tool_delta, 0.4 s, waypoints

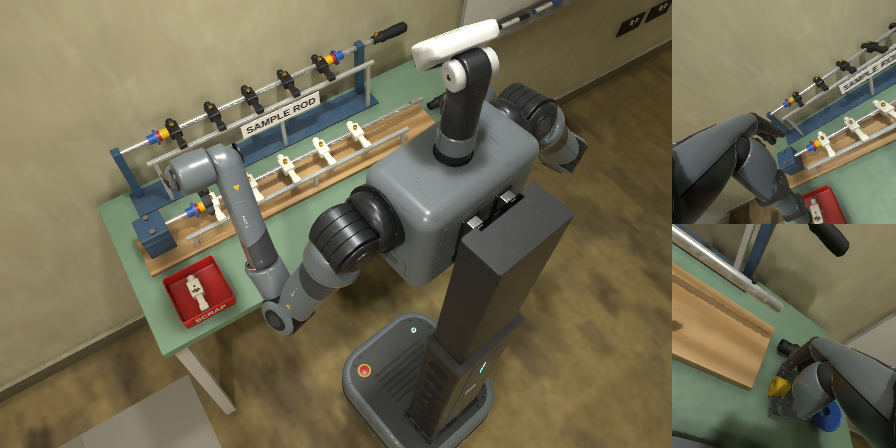R 306 1372 1248, 0 100 1, -35 -1 94, 12, tips 17 27 124, 25 66 125, 6 44 75, -13 40 67. L -357 1018 728, 0 100 0, 63 0 -78, 96, tips 17 13 122, 29 -106 123, 6 -107 125, -18 -107 121. Base. Camera 1390, -4 85 53, 100 4 0

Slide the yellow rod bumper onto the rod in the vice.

R500500500500500500488t502518494i499481493m500500495r500500495 L500500500 B500500500
